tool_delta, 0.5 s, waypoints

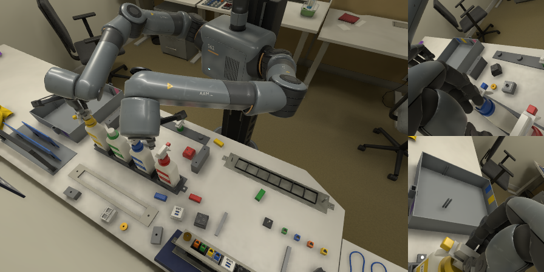R -459 542 536, -1 100 1, -51 -1 86, 9, tips 17 33 124, 24 58 125, 6 59 125, -13 42 58. L -170 479 354, -2 100 1, 56 2 -83, 36, tips 17 -21 124, 26 -73 125, 6 -73 124, -13 -40 66. Base. Camera 794, 0 79 61, 100 0 0

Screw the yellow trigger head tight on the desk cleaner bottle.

R500499500500500500502t500499500i500501500m500501500r500500501 L500500500500500500501t500501500i500500500m500500500r500500500
